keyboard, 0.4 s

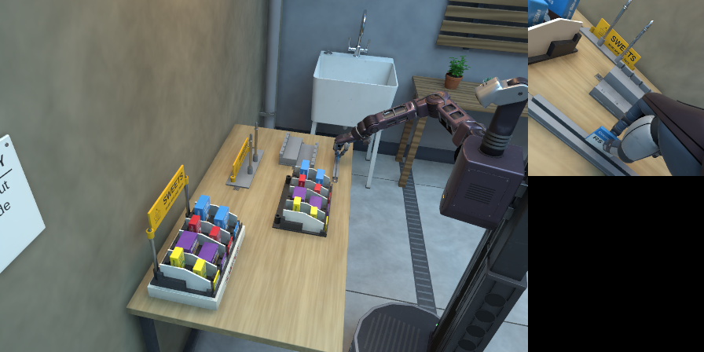R 367 909 1445, -11 99 2, -97 -11 21, 0, tips 13 32 104, 14 44 105, 6 37 57, -8 33 52, -17 32 48. Base. Camera 965, 2 58 81, 100 -4 0

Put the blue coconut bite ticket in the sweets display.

> a5 r38 s59 k1 j1
